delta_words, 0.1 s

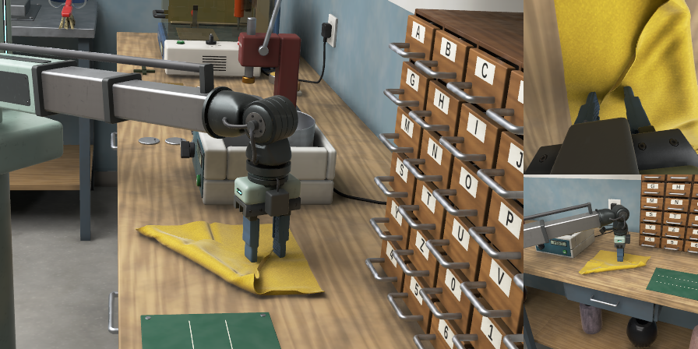R 40 580 1283, 3 100 2, -91 3 -42, 39. Camera 595, 2 33 94, 100 -6 0

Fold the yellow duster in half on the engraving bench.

R left 5 down 1 near 2 tipaway 0 close 18
